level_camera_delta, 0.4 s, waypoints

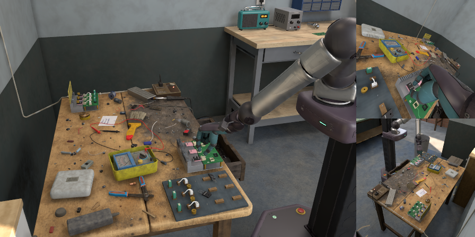R 85 627 964, -24 97 -2, -74 -17 65, 4, tips 15 34 124, 16 61 125, 6 44 74, -10 40 66, -21 39 60. Base. Camera 714, 0 46 89, 100 1 0

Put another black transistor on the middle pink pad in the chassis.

R520496470510418521499t500500500i500499500m500500500r500500500l500500500 B500500500
